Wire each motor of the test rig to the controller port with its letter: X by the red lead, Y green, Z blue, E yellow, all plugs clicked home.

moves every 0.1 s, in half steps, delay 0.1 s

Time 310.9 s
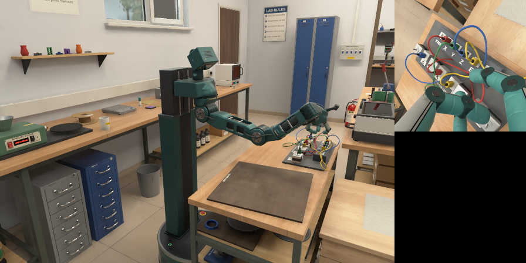C517 R647603577544577546461562432033t500528612i520512652m479512653e574609572

R429420521476504501500
R439430520480504500500
R452442516484504501500
R467462512490502501500
R480476508493500501500
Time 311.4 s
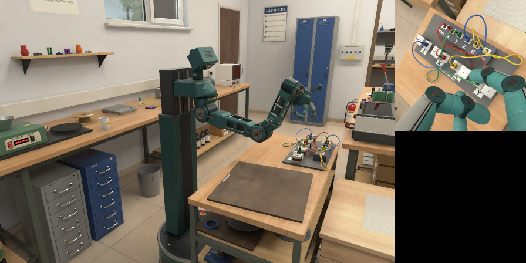C517 R632585581546584529458549424033t500528612i520512652m479512653e574604570

R491490503
R497496500
hold
hold
Rt500496509i510506500m489507500
Rt500482527i515509502m485509502
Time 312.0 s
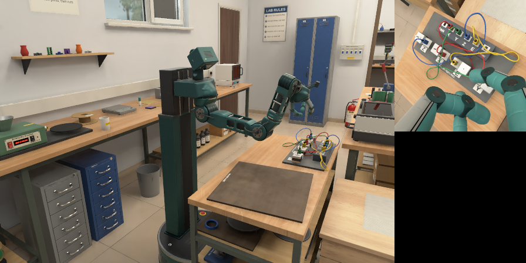C517 R630583581545585527458547423034t500527612i521512652m479512653e575602570

Rt500478528i519511504m481511504
Rt500480518i520511502m480511502
Rt500476514i520511500m480512500
Rt500473513i520512498m480512498
Rt500472511i516509498m484509498
